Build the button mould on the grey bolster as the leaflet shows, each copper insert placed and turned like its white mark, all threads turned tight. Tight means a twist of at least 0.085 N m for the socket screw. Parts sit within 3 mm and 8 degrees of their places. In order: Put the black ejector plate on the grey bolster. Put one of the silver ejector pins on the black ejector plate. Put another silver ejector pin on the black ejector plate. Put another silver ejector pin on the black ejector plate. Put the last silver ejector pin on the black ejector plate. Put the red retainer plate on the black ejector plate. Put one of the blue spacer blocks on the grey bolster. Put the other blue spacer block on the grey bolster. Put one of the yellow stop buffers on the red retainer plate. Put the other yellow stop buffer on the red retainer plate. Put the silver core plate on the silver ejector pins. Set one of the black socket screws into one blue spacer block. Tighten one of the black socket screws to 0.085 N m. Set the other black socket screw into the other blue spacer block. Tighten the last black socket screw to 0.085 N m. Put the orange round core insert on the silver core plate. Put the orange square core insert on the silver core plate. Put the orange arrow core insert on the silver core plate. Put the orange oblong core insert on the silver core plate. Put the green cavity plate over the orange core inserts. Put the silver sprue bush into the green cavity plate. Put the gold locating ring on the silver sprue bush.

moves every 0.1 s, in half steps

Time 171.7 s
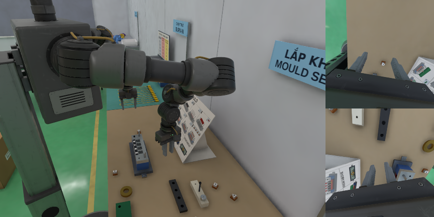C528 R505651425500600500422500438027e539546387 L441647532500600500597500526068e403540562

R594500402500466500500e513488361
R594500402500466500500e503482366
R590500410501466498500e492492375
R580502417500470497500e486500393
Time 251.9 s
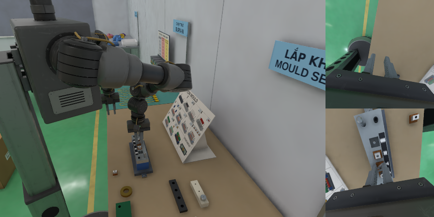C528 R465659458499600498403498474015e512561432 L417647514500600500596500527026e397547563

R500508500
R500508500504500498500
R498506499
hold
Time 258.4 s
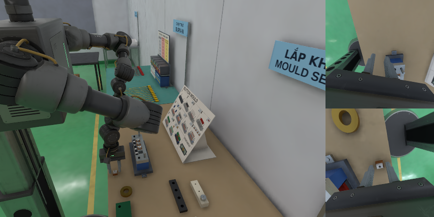C528 R439677424500600500403500475034e483581391 L437647493500600500600500492026e434547547

hold
R500502500
hold
R501500498500500500474
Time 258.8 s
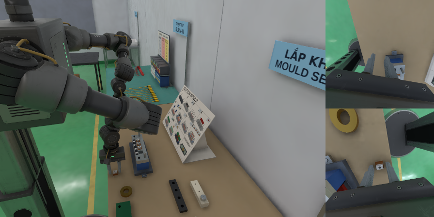C528 R439678424500600500403500475034e483582390 L437647493500600500600500492026e434547547

hold
hold
hold
hold
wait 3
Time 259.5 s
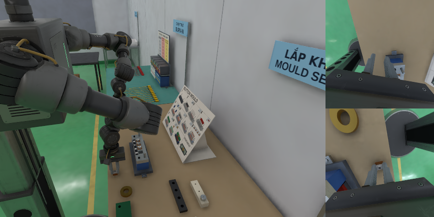C528 R439678424500600500403500475018e483582390 L437647493500600500600500492026e434547547

R500482500
R499458502
R501424502
R505396504e530422532
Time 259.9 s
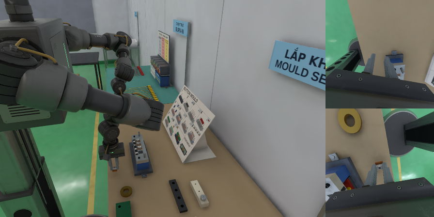C528 R439669424500600500403500475018e485578392 L437647493500600500600500492026e434547547

R520392510e534396539
R539406522e535388531
R566434538e532400513
R589458553499498502500e528422496
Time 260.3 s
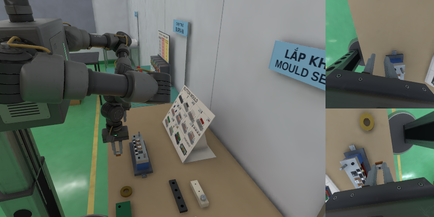C528 R447650429500600500403500475018e492556398 L437647493500600500600500492026e435547547

R600480558e520456487
R596496555502498501500e513488485
R575516543502498499500
R550532529
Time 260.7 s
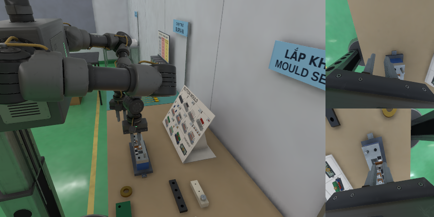C528 R466649440499600500404499473018e495551395 L437647493500600500600500492026e435547547

R525536515
R509530505
R500518500
hold
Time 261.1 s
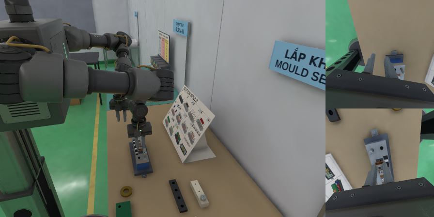C528 R469655442500600500404500473018e494555396 L437647493500600500600500492026e435547547

hold
hold
R499502498498500499500
R499506498
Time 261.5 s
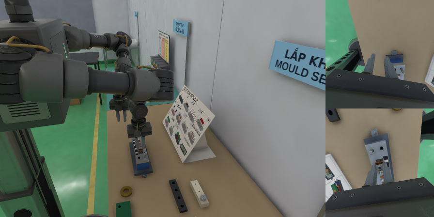C528 R469655442500600500404500473018e493556396 L437647493500600500600500492026e435547547

R499510498496500501500
R499510498494502505500
R499510498493500504500
R499508498493500504500
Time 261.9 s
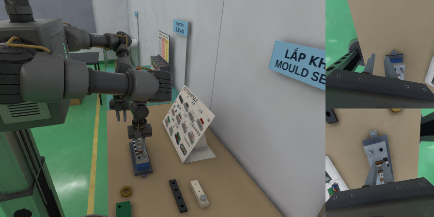C528 R469658442498600495404497473018e492557397 L437647493500600500600500492026e435547547

R498508499493500504500
R500508500
R502506501
R501502502
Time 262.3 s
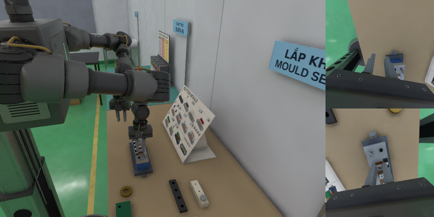C528 R469659442496600493404494474018e491558399 L437647493500600500600500492026e435547547

R503502505
R503502505
R503502503502500499500
R501502502506500495500
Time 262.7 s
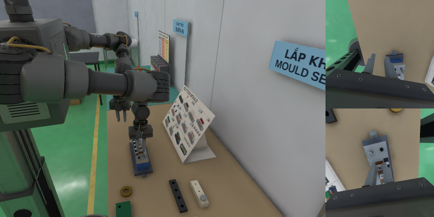C528 R469659442497600493404495474018e490558399 L437647493500600500600500492026e435547547

R501504502507500496500
R500506500507500496500
R500506500507500498500
R498508499505500497500
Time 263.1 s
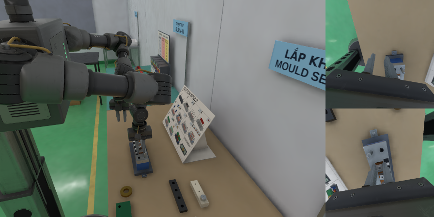C528 R469660442499600498404499474018e491559397 L437647493500600500600500492026e435547547

R498506499
hold
hold
R500502500500500500511
hold
